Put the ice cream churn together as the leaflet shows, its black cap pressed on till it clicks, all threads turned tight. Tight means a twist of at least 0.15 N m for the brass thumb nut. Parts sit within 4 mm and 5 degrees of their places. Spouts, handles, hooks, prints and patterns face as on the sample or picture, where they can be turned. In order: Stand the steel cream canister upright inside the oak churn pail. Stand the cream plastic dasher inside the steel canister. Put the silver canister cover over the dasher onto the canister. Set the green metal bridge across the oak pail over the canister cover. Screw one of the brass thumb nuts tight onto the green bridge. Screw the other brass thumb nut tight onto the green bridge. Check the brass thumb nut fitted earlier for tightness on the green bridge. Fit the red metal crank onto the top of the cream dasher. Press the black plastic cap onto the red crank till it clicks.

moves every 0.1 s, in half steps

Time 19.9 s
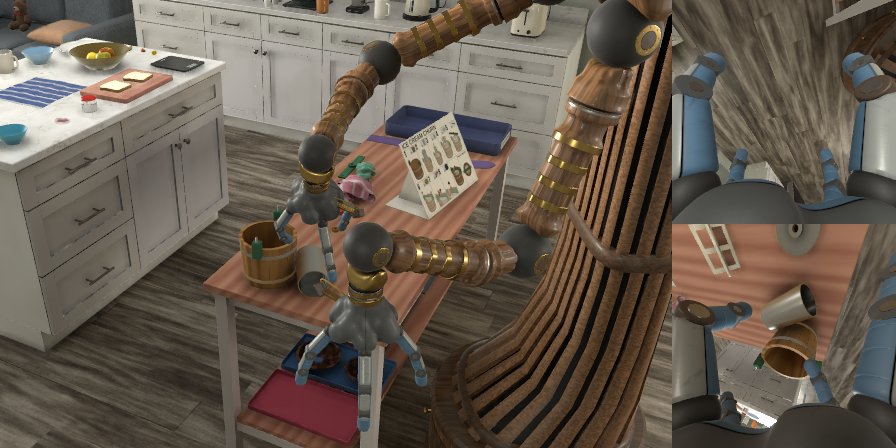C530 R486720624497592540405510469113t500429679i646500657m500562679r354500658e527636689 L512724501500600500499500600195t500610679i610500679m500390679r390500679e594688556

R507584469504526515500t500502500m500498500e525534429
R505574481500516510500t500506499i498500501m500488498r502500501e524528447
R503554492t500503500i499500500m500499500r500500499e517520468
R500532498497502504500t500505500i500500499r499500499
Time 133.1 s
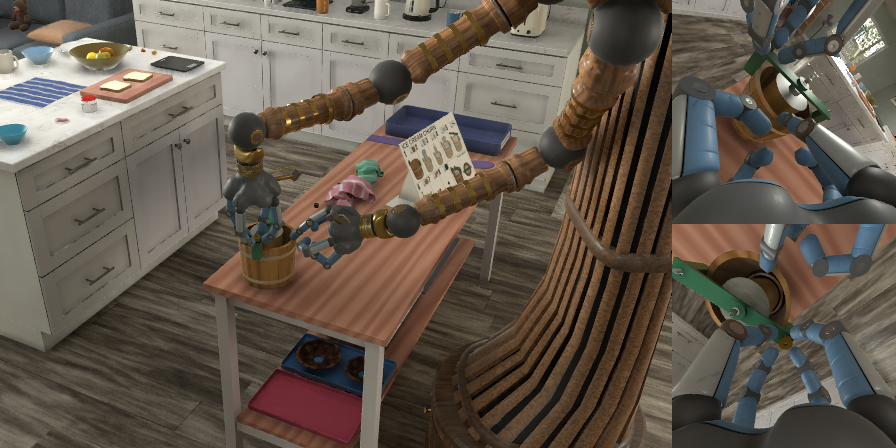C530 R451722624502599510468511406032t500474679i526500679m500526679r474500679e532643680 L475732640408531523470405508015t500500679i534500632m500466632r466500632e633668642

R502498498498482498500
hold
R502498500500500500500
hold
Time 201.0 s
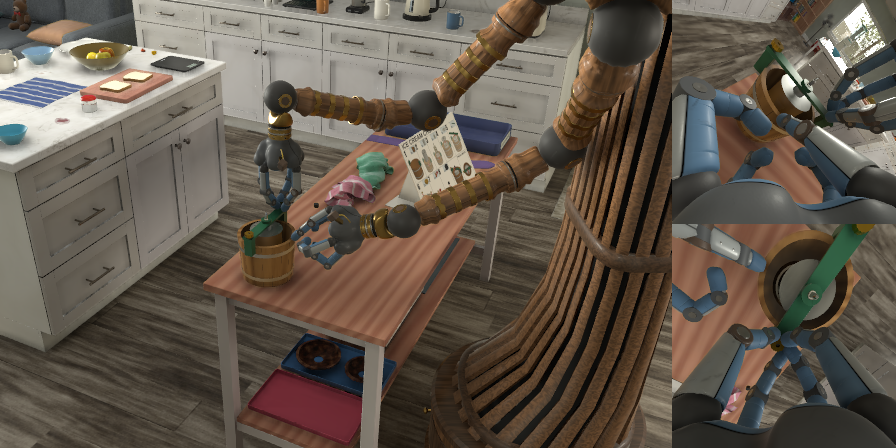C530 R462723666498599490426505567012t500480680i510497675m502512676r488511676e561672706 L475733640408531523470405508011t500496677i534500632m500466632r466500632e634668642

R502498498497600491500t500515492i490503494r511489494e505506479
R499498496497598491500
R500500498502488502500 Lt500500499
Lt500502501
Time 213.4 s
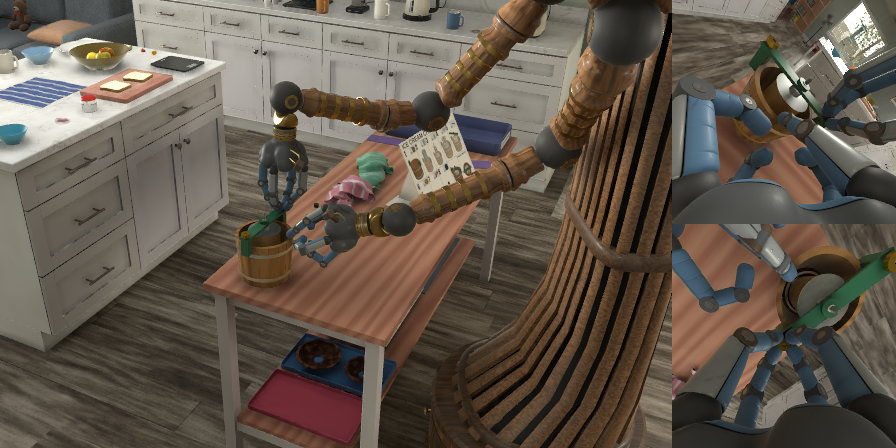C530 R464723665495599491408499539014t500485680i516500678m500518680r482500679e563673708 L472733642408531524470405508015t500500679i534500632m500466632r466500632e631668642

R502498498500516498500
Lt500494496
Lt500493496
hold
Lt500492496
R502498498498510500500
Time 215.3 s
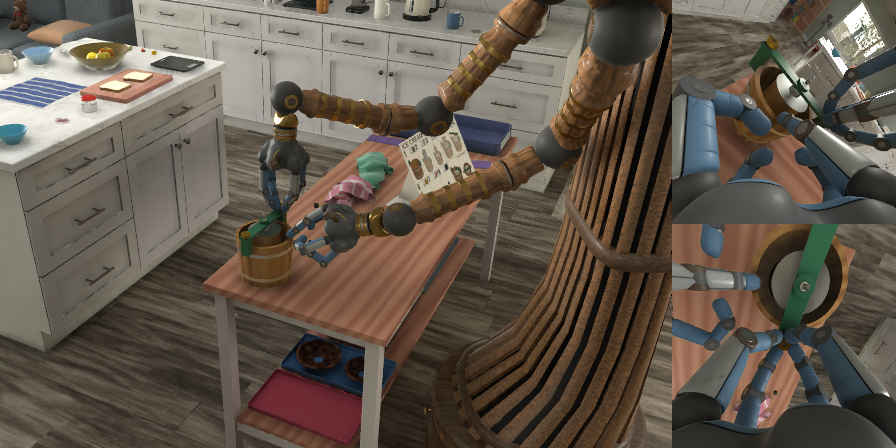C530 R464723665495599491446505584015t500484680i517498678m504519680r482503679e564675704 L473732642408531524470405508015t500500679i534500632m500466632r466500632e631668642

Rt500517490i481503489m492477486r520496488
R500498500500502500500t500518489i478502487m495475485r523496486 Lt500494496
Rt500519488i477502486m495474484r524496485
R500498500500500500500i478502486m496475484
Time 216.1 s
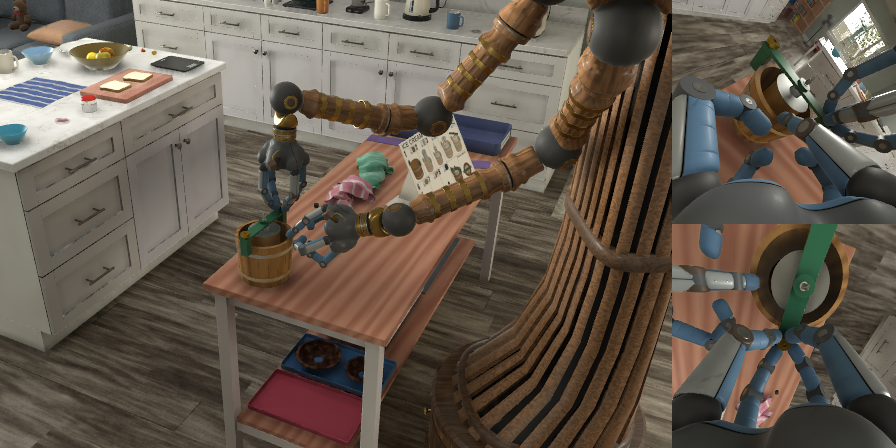C530 R464723665495599491442505582018t500481678i518499677m502519678r481501677e564675704 L472733642408531523470405508015t500500679i534500632m500466632r466500632e631668642

R500494498504478501500t500490501i511502502m497510501r490498501
R501498496509472497500t500496500i505500501m499505501r495499501
R501498496510454498500m500501500r499500500
R501498496510434498500t500501500i499500500r501500500e471476518
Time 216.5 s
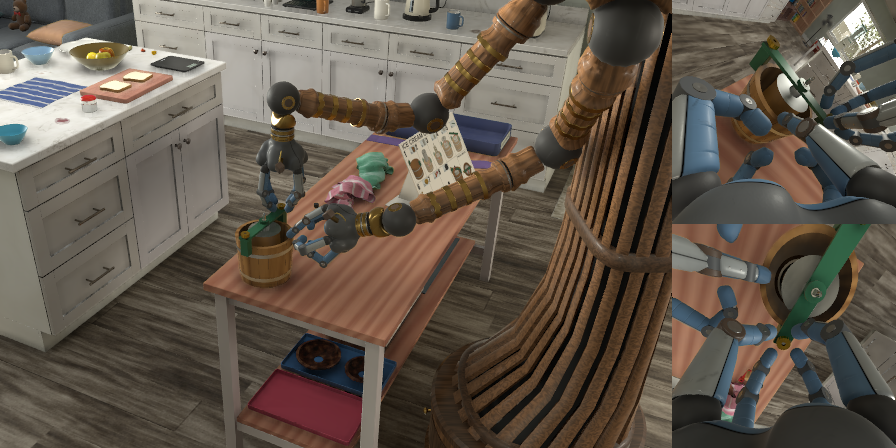C530 R464722665497600496424501565036t500472678i528500679m500528679r472500678e561672705 L472733642408531523470405508015t500500679i534500632m500466632r466500632e631668642

R500498498509414497500i499500500m500499500
R500498500506402499500
R502498498504396499500
R502498498502394500500e481478531
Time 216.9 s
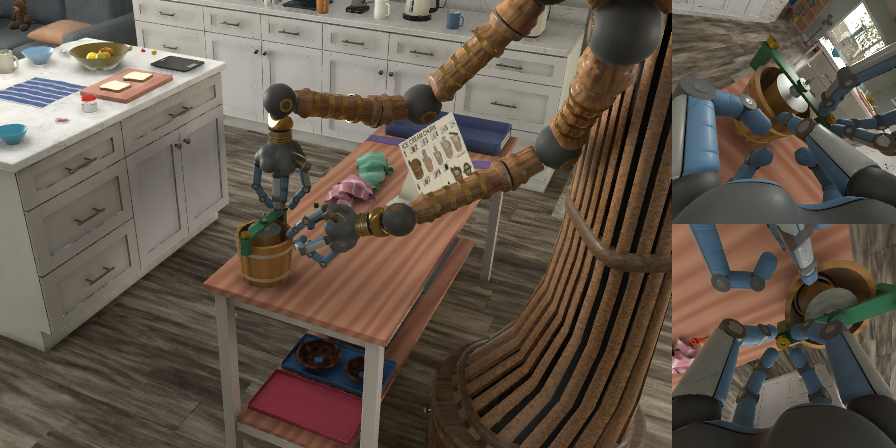C530 R464722665500600500400500499034t500473679i527500679m500527679r473500678e556668710 L472733642408531523470405508015t500500679i534500632m500466632r466500632e631668642

R500498498500394500500
R502498500498394498500
R502498498498394498500
R502498498500394500500e481474531
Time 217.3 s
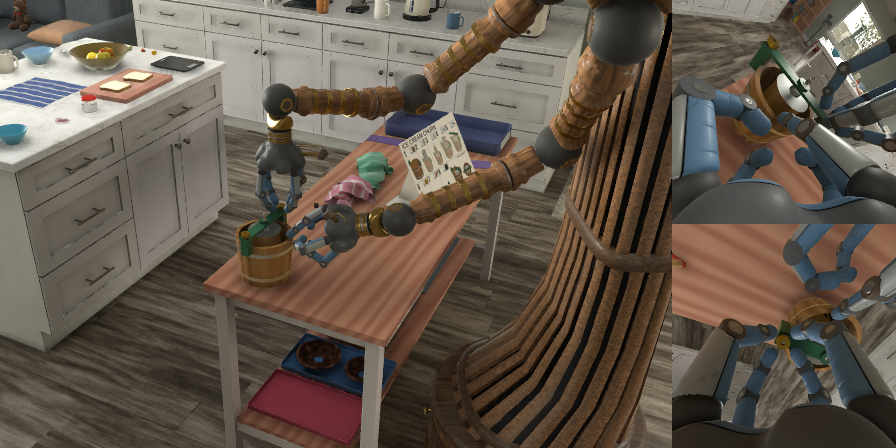C530 R463722665500600500432500427034t500473679i527500679m500527679r473500678e553663717 L472733642408531523470405508015t500500679i534500632m500466632r466500632e631668642

R502498498500394500500
R502496500500396500500
R502496498500396500500
R502498498500394500500e477466529
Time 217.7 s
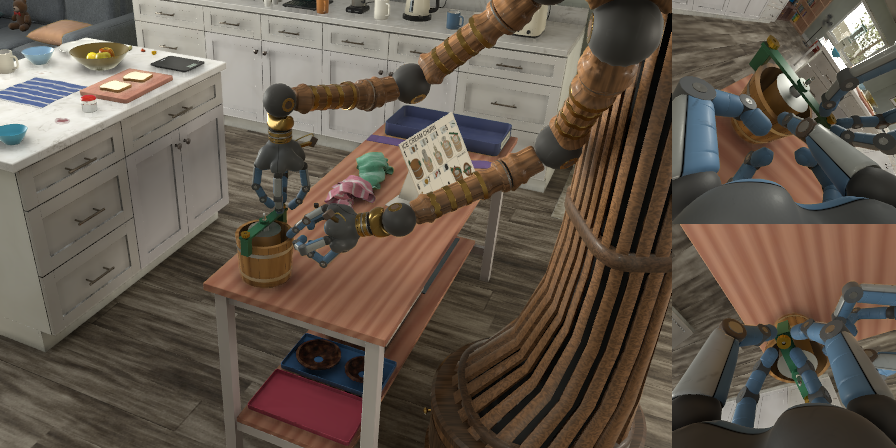C530 R464722665500600500495500400034t500473679i527500679m500527679r473500678e550658723 L472733642408531524470405508015t500500679i534500632m500466632r466500632e631668642

R500498498500396500500
R500498498500398498500
R502498498498400498500
R502498500498400500500
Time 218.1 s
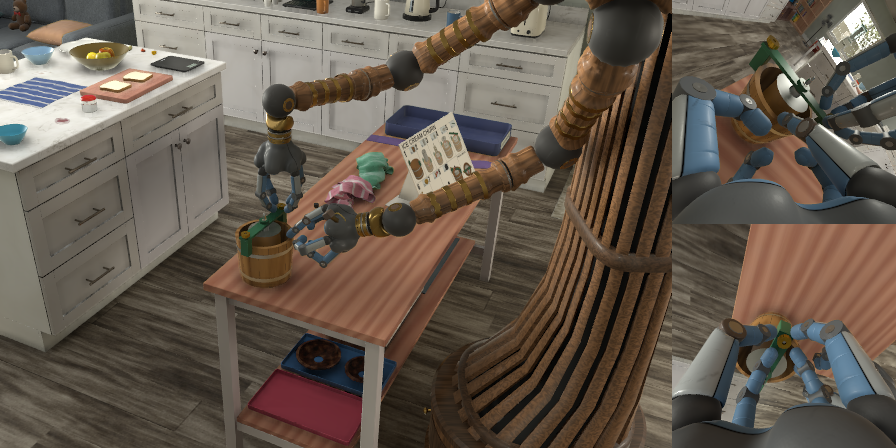C530 R464722665500600500575500433034t500473679i527500679m500527679r473500678e545651729 L472733642408531524470405508015t500500679i534500632m500466632r466500632e631668642

R502498500500400500500
R502498498500400500500e479462517
R500498498500400500500 Lt500494497
R500498500500400500500r500501501
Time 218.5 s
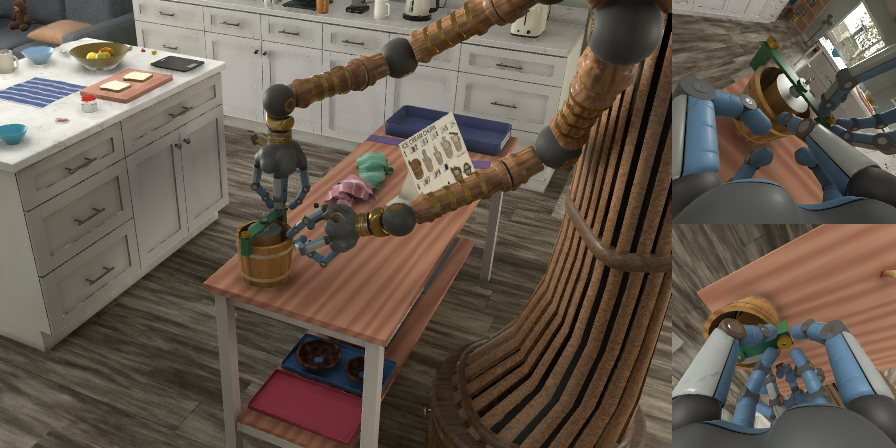C530 R463722665500600501600500504034t500473679i527500679m500527679r473499678e541643733 L472733642408531523470405508015t500500679i534500632m500466632r466500632e631668642

R502500498498426500500
R502500498498468500500
hold
R502498498500500500500
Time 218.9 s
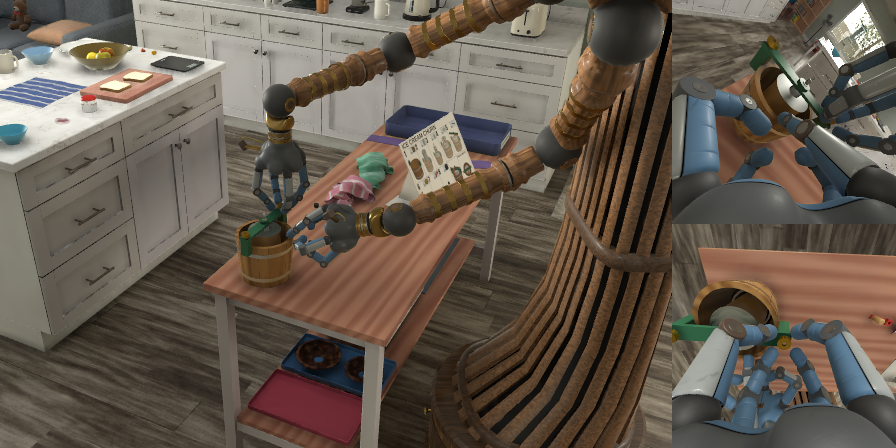C530 R463723665500600500593500537034t500473679i527500679m500527679r474500679e540640735 L473733642408531523470405508015t500500679i534500632m500466632r466500632e631668642

hold
R502498498r501500500
Rt500506500i494500500m500494500r507500500
R502498498t500511500i488500500m500489500r512500500
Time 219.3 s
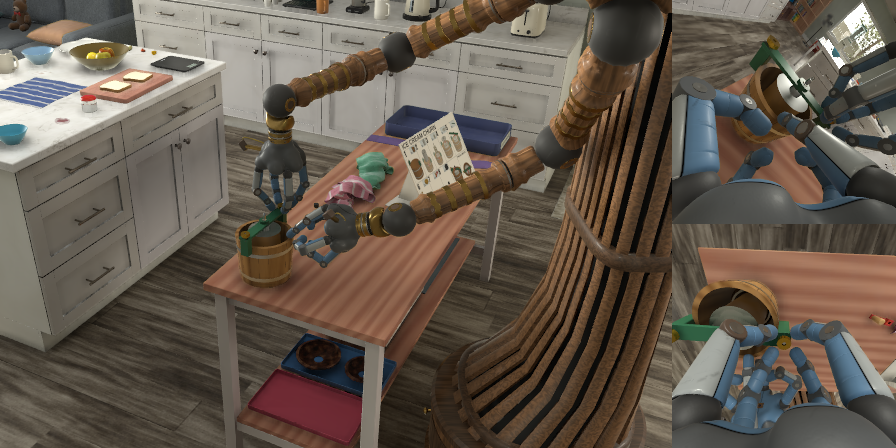C530 R463722665500600500593500537030t500475679i525500679m500525679r476501680e540641735 L473732642408531523470405508015t500500679i534500632m500466632r466500632e631668642

R502496498500502500500t500505500i491500500m500491500r505500499
R502498498502504500500t500502497i498500497m500499497r504499496
R502500498502508500500t500504495i497500495m500497495r508498493 Lt500494496
R502498498500514500500t500507495i494500494m500494494r512498493
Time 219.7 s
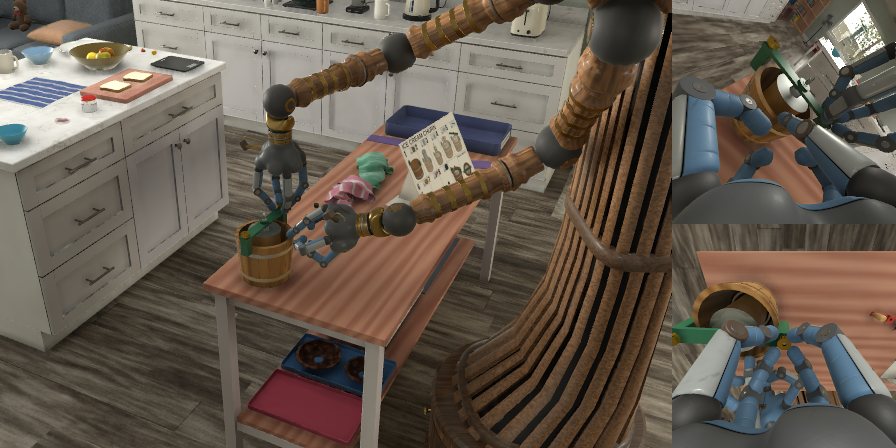C530 R464723665500600500594500534025t500475679i520500677m500520677r477502679e540641734 L473733642408531523470405508015t500500679i534500632m500466632r466500632e631668642

R502496498500526500500t500506497i496500497m500496497r510498495
R502496500500542500500t500504498i498500499m500498499r508497496
R500496498500560500500i498501498
R500496498500576500500i498501499
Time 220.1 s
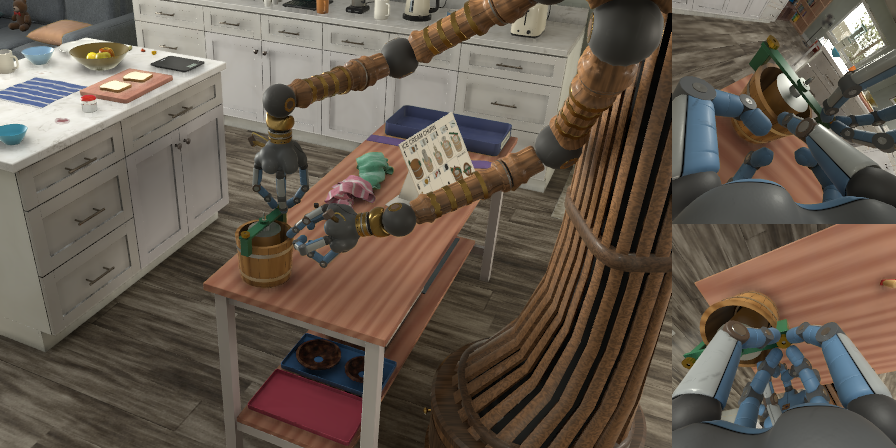C530 R464722665501600500600499496018t500479677i520499676m500518675r478507678e542644733 L473733642408531524470405508015t500500679i534500632m500466632r466500632e631668642

R500496500502584500500t500501499i497501498m500499500r508494496e508520485
R500498500502588500500t500502499i495502498m500498499r507494496
R500500498502588500500t500503498i495501497m500497498r505499497
R500498498502586502500t500501499i497501498m500498499r504499498
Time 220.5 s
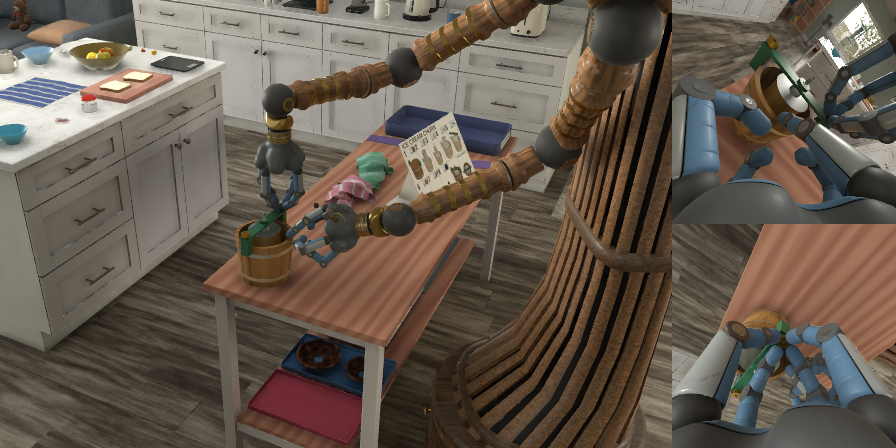C530 R463722665501600500576499435016t500481676i518500675m500517675r483502675e545650730 L472733642408531524470405508015t500500679i534500632m500466632r466500632e631668642

R502498498502586502500t500500501i499500500m500501501r501499500
R502500498500586500500t500499501r501498500e511522481
R502500498500586500500
R502500498500586500500m500499500r502498500
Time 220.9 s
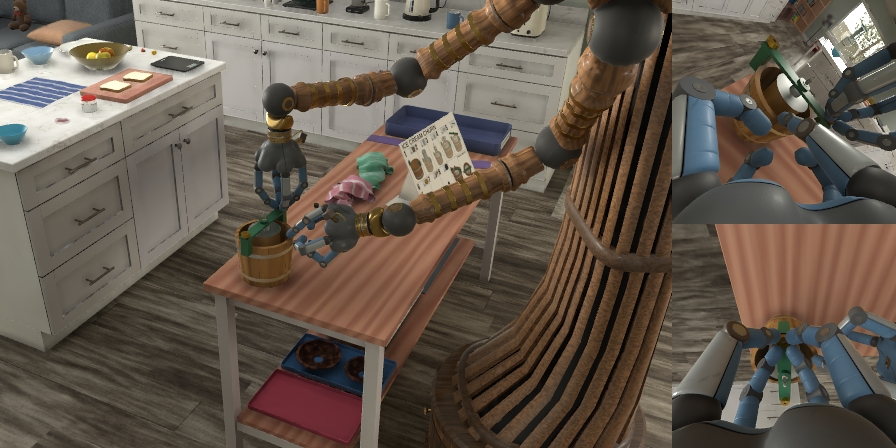C530 R463722665500600499520499402018t500480676i518499676m500518676r483501676e548655726 L472733642408531524470405508015t500500679i534500632m500466632r466500632e631668642

R502500498500586500500t500501500i499501500m500499500
R502500498502586500500
R503500496502586500500
R502500498500586500500r502497499e508516477
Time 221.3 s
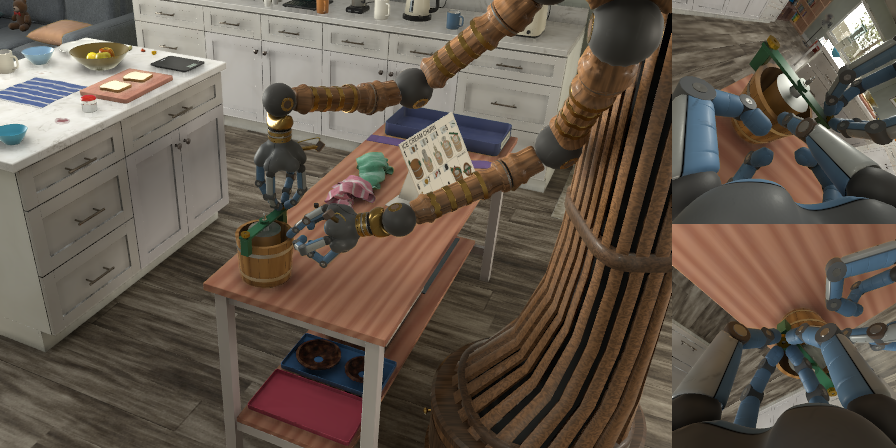C530 R463722665500600499456500410017t500481677i518499676m500517676r483502676e551661720 L472733642408531524470405508015t500500679i534500632m500466632r466500632e631668642

R502500498500586500500t500501500i498501500r503497499 Lt500494497
R502500498502586500500
R501500496502586500500i498501499m499499500
R503500496500586500500
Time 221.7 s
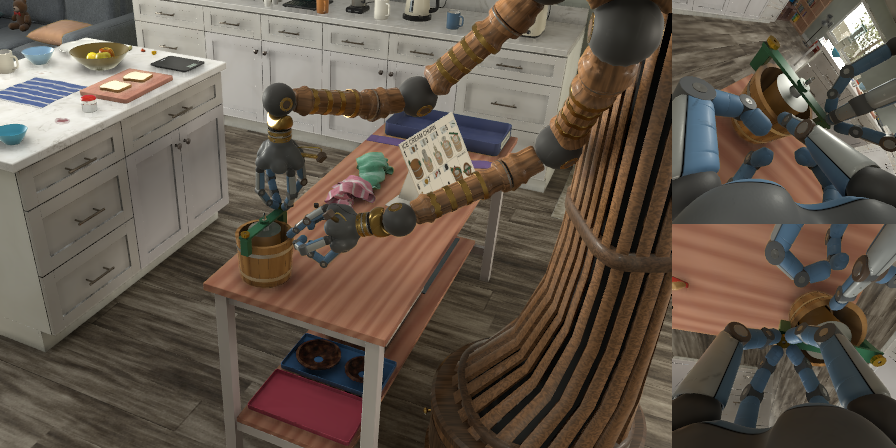C530 R463722665500600500410500456017t500481677i518498676m501517676r483502676e554665715 L473732642408531523470405508015t500500679i534500632m500466632r466500632e631668642

R503500496500586500500
R503500496500586500500i498502499e505512479
R503500496502586500500
R501500496502586500500i499501500
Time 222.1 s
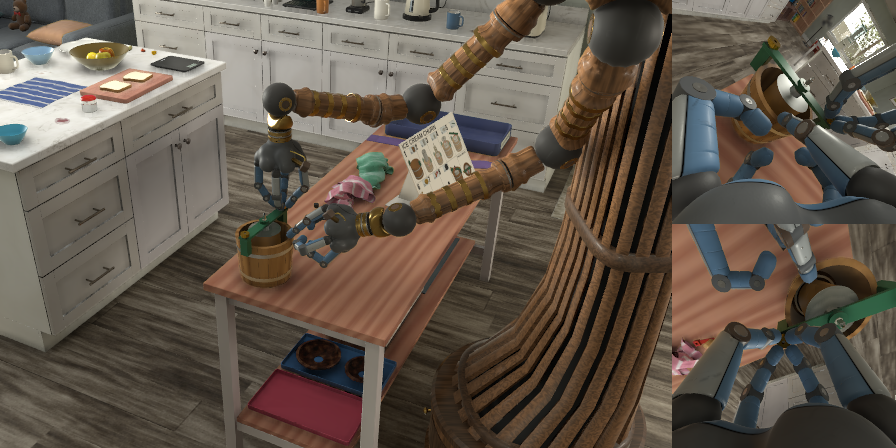C530 R464722665500600500402500520016t500481677i517498676m500517676r484502676e556668709 L473732642408531523470405508015t500500679i534500632m500466632r466500632e631668642

R501500496500586502500t500502500i498502500m500499500
R503500496500586502500t500502499r503496499
R503500496500586500500e505506479
R501500496500586500500
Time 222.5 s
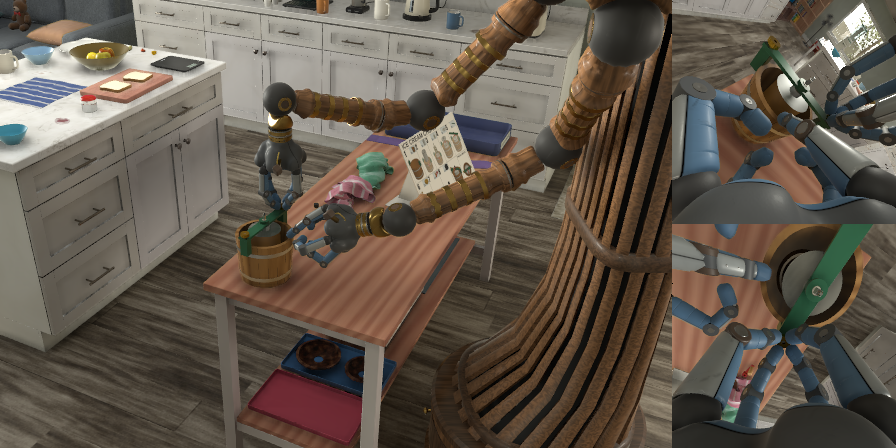C530 R464722665500600499429501571015t500482677i517499676m500516676r484502676e558671704 L473732642408531523470405508015t500500679i534500632m500466632r466500632e631668642

R501500496502586500500m499499499
R501500494502586500500
R501502496500586502500i498502499
R501500496500586502500r502495499e505506481 Lt500495497
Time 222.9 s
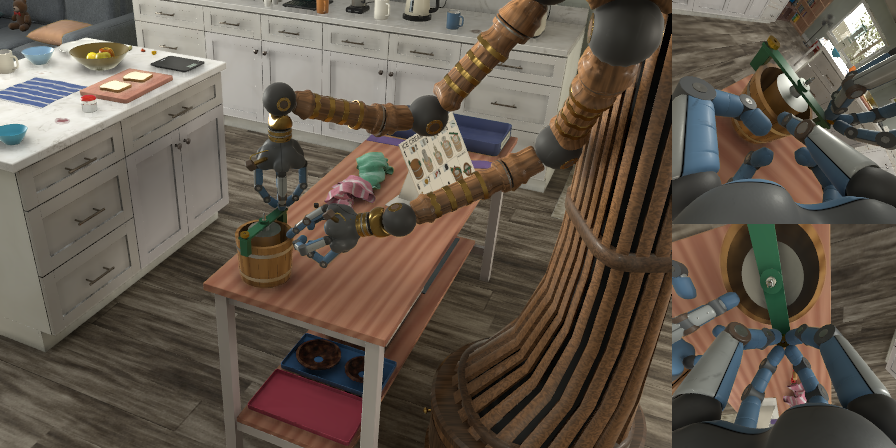C530 R464722666500600500496500600014t500482676i517500676m500515675r485503676e560672699 L473732642408531523470405508015t500500679i534500632m500466632r466500632e631668642

R501500494500586500500r502494499
R501502494502586500500
R501502496502564502500i499501499
R501502496500528502500r501496500
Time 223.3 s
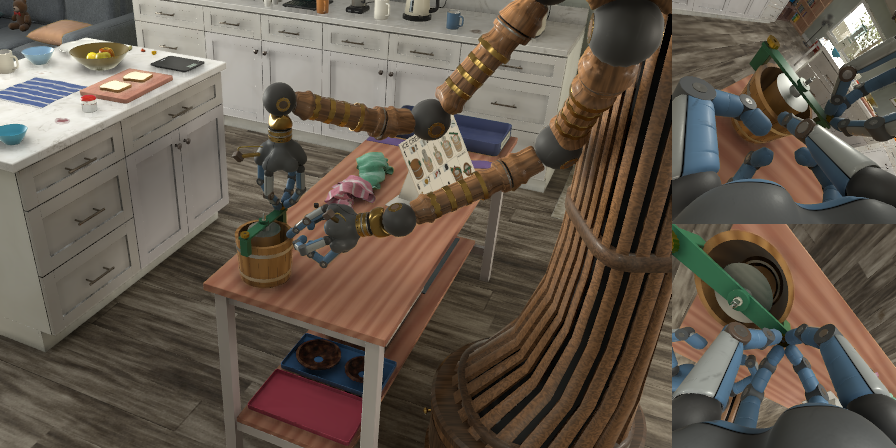C530 R464722665500600500547500588014t500482676i517499676m500516675r485502675e561673694 L473733642408531523470405508015t500500679i534500632m500466632r466500632e631668642

hold
Ri498501499r500495500
R502498498500500500500
hold
R500500498r500497500
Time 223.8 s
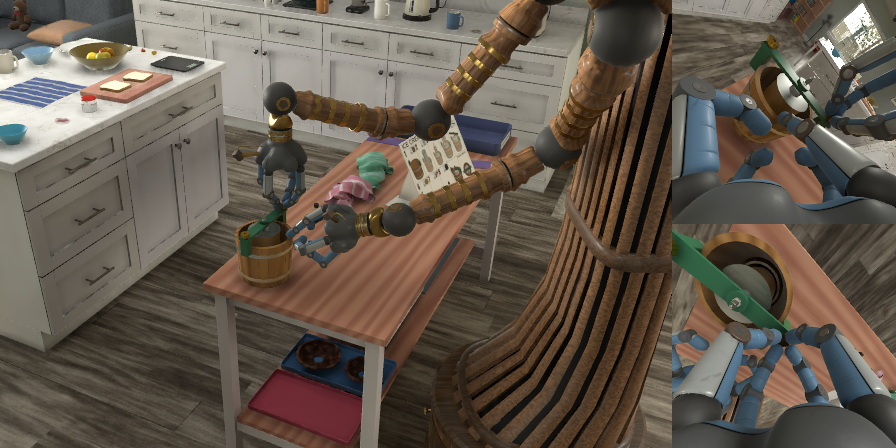C530 R464722665500600500549500587014t500482676i517500676m500515675r485499675e561674694 L472733642408531523470405508015t500500679i534500632m500466632r466500632e631668642

Ri498500499r500500501
Rr500501500
R502498498500500500500
Rr500501500
Ri498499499
Rr500502500
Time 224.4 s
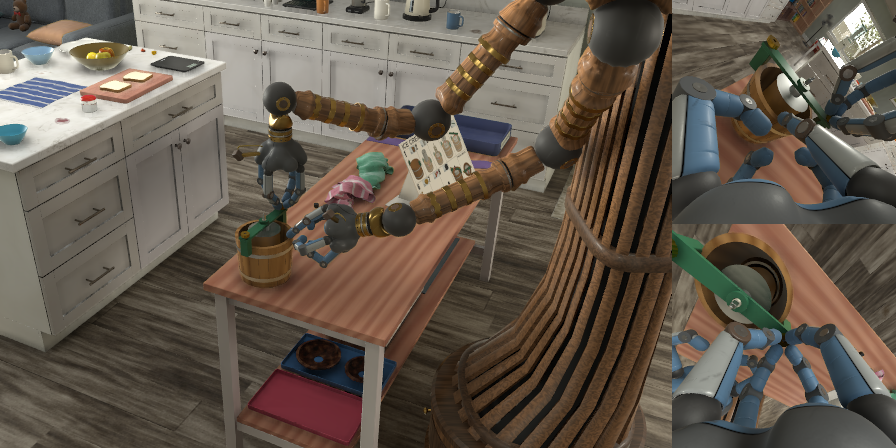C530 R464722665500600499549500587014t500482676i517499676m500515675r485499676e561674694 L473733642408531523470405508015t500500679i534500632m500466632r466500632e631668642

Ri499500500r500501500
R500500498502496500500t500501500r501500500
R498500498502494502500t500499500i501500500m500501500r499500500
R500500498500492502500t500498500i502500500m500502500r498500500
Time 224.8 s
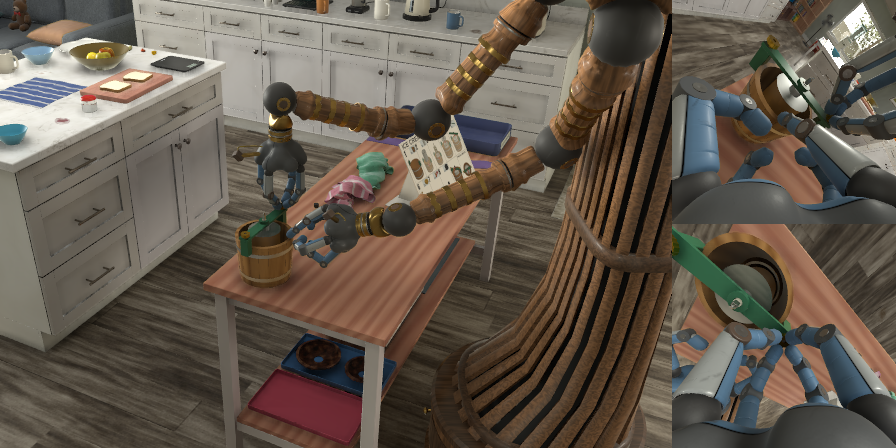C530 R464722665500600500546500589014t500482676i517500676m500516675r485500676e561674694 L473733642408531523470405508015t500500679i534500632m500466632r466500632e631668642

R500500498500488500500t500497500i503500500m500503500r497500500
R500500498500478500500t500496500i504500500m500504500r497500500
R500498498500460502500t500493501i508500501m500508501r490500501
R502498498498430502500t500493502i508500502m500509503r487500503
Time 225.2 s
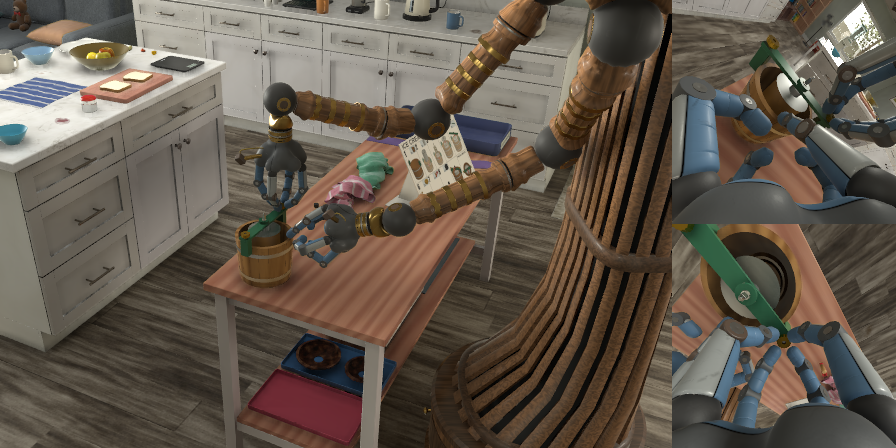C530 R464722665499600499523501597026t500475677i523500676m500521675r479499676e561674695 L473733642408531524470405508015t500500679i534500632m500466632r466500632e631668642

R502498498498408502500t500494502i508500502m500508503
R502498500497400504500i505500502m500506502r494501502
R502500500497400504500m500504501e495494534
R502500498497400504500t500499500i502500501
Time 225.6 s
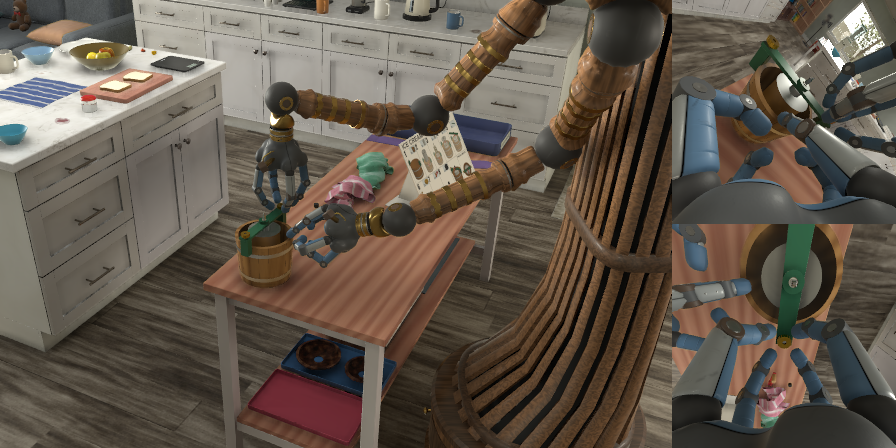C530 R464722665498600497450502586038t500471679i529500678m500529678r471500678e561673701 L473733642408531524470405508015t500500679i534500632m500466632r466500632e631668642

R502498500497400506500m500501501 Lt500495496
R502498500499398508500
R502498500499398508500
R502498498499400508500e493488533 Lt500494496
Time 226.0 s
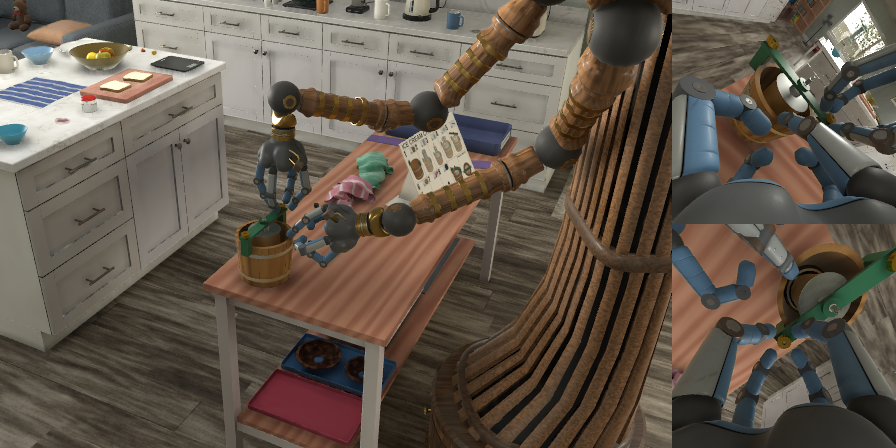C530 R464722665496600494404498526039t500471678i529500679m500530679r471500678e561672707 L472733642408531524470405508015t500501678i534500632m500466632r466500632e631668642

R502498498499400508500r499500501
R502500500501400508500
R502500498503400509500
R502500498503400509500e489482535 Lt500494497
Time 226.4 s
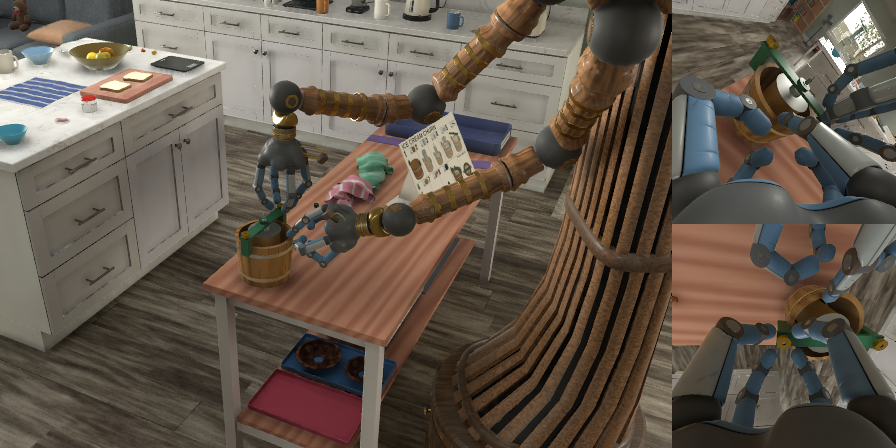C530 R464722665495600491413492452039t500471678i529500679m500529679r470500679e560670714 L472733642408531524470405508015t500500678i534500632m500466632r466500632e631668642

R502500498503400509500
R502500500503398509500
R502500498505396509500 Lt500494497
R502498500503420509500
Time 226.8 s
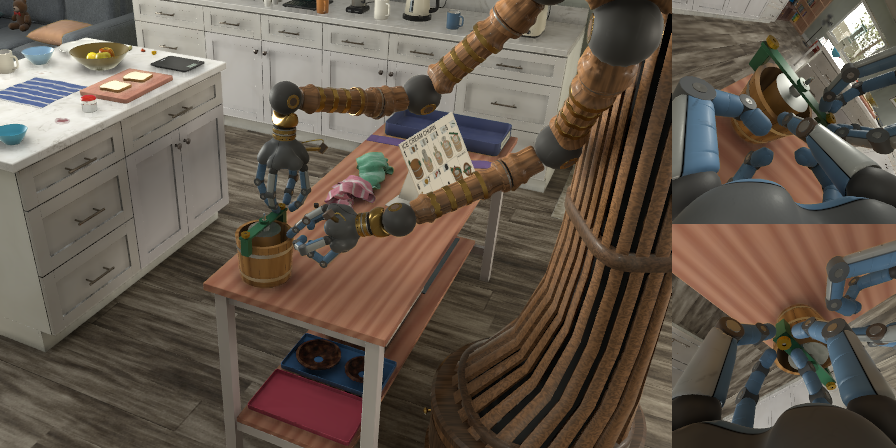C530 R464723665495599491471490405039t500471678i529500679m500529679r470500679e558666721 L473733642408531524470405508015t500500678i534500632m500466632r466500632e631668642

R502498498501462504500
Lt500495497
hold
hold
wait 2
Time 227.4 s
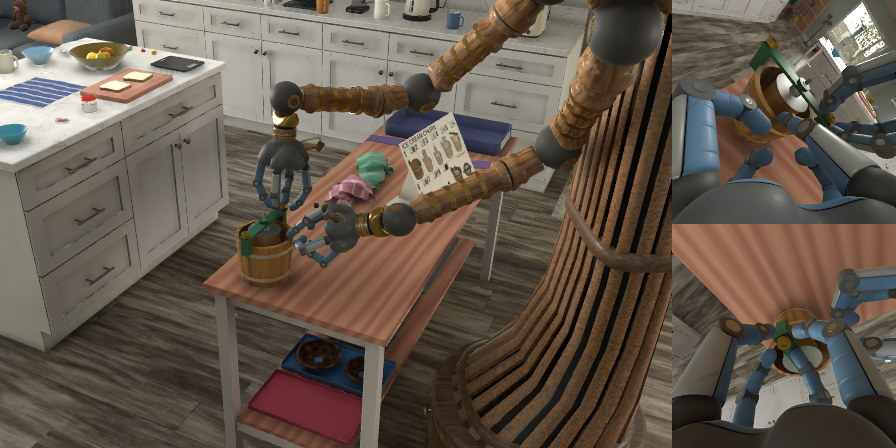C530 R464723665495599491479490403039t500471678i529500679m500529679r470500679e557665723 L473733642408531524470405508015t500500679i534500632m500466632r466500632e631668642

R501498496
hold
hold
hold
Rt500504500i495500500m500495500r506500500
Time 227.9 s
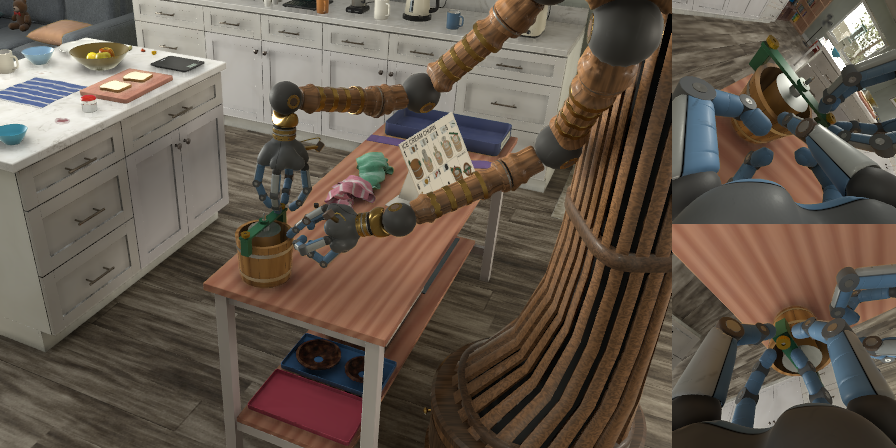C530 R464723665495599491479490403039t500471678i529500679m500529679r470500679e557665722 L473733642408531524470405508015t500500679i534500632m500466632r466500632e631668642

hold
Rt500504501m500495500r506500500
Rt500504501i495500500m500494500r506500500 Lt500495498
Rt500505500i495500500m500495500r506500500
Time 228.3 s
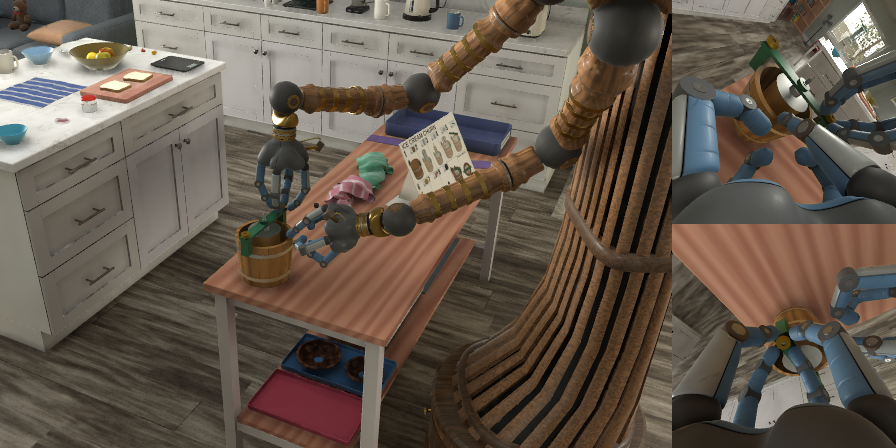C530 R464723665495599491479490403027t500476679i524500679m500523679r477500680e557665722 L473733642408531523470405508015t500500679i534500632m500466632r466500632e631668642

Rt500506500i495500500m500494500r506500500
Rt500506500i495500500m500494500r507500500 Lt500496498
Rt500505500i495500500m500494500r502500499 Lt500495497
R502500498t500500499i495500500m500499500
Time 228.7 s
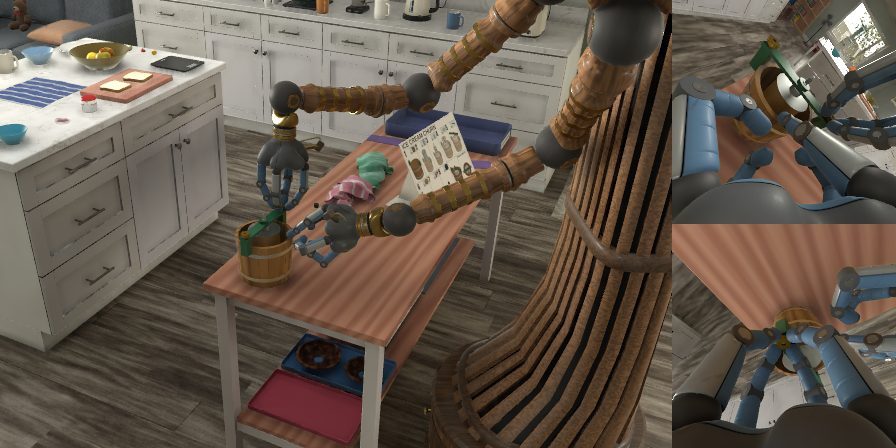C530 R463722665495599491479490403018t500481680i519500680m500519680r480500680e557665722 L473732642408531523470405508015t500500679i534500632m500466632r466500632e631668642

Rt500503498i498500499m500496498r505500498
Rt500510495i489500494m500487493r516500493 Lt500496497
Rt500517492i481500488m501478487r525500487
Rt500520488i474500483m500472482r530499481 Lt500495497
hold
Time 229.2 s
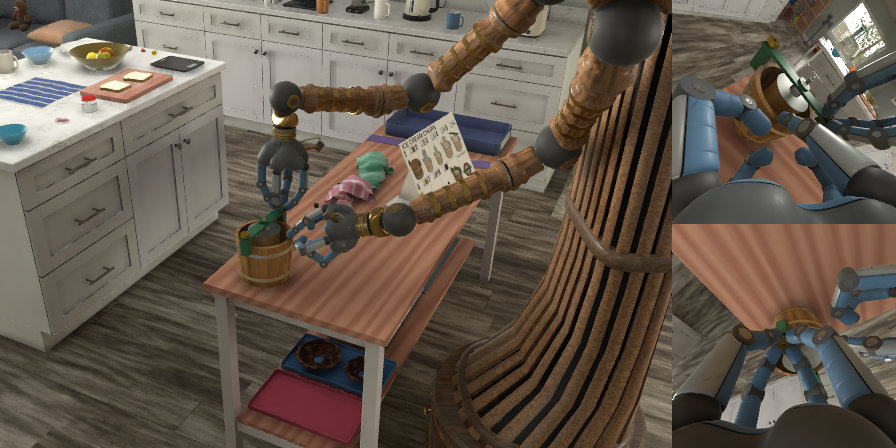C530 R463723665495599491479490403015t500482679i517500679m501517679r482501680e557665722 L472733642408531523470405508015t500501679i534500632m500466632r466500632e631668642

Rt500519489 Lt500494497
Rt500516491i478500486m498476485r525498484
Rt500517490i476500485m498474484r528498483
Rt500513493i482500489m498480489r521498488
Rt500514493i481501489m498479488r523498487
R500500498500506498500t500517491i477501486m498476485r526498484 Lt500494496
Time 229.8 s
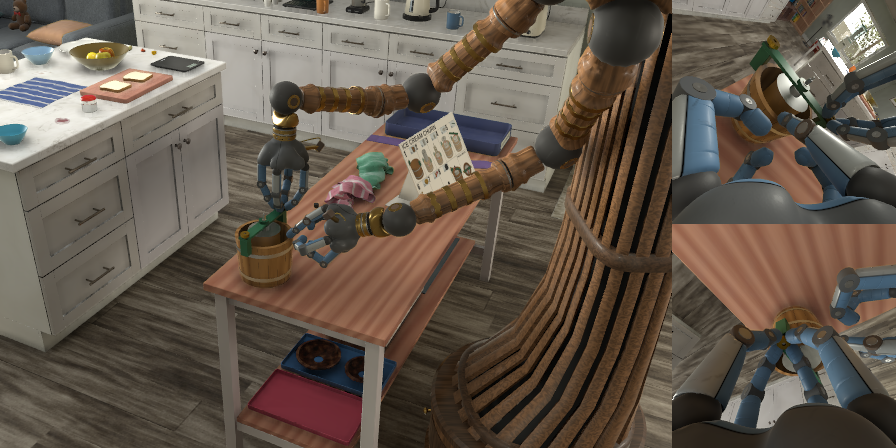C530 R464723665495599491479490403015t500482679i517500679m501517679r482501680e557665722 L473733642408531523470405508015t500500679i534500632m500466632r466500632e631668642

R500500498498518498500t500519489i475501484m497473483r529498482e494496497
R500500498498528498500
R500498498498530498500r528497482
R502498498498524498500
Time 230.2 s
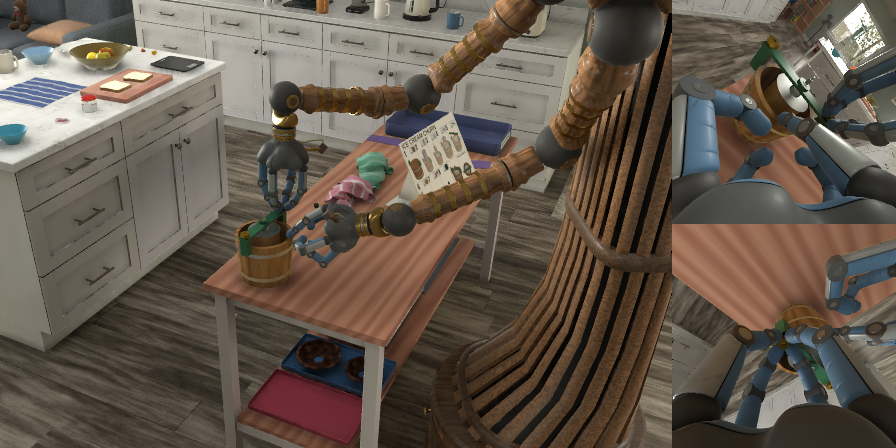C530 R463723665495599491463489408015t500482679i517499679m501517679r483503680e557666721 L472733642408531523470405508015t500500679i534500632m500466632r466500632e631668642

hold
Rm496473483r528495482
hold
Ri475503483r528494482
R500498498500506500500
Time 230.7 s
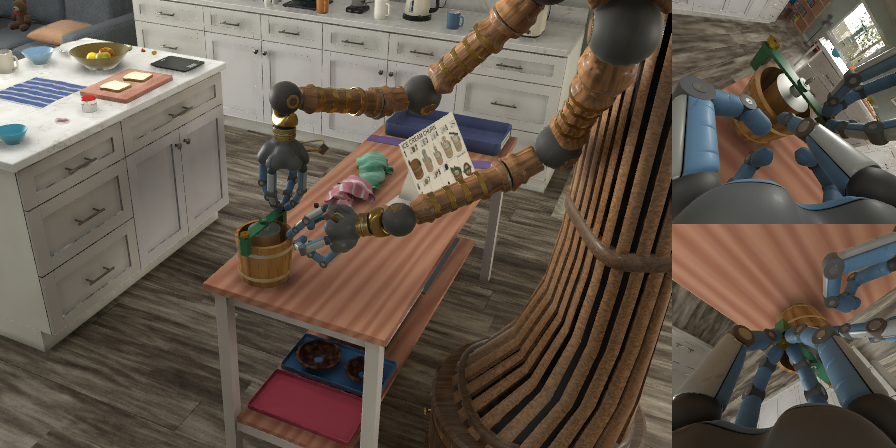C530 R464723665495599490459489410015t500482679i517499679m501517679r483502680e558666721 L472733642408531523470405508015t500500679i534500632m500466632r466500632e631668642

R500498498500518498500 Lt500494497
R500498498498524498500
R500498498498524498500t500517490i478504486m494477486r524493485
R502498498500520498500t500514492i482505489m494481489r520492488
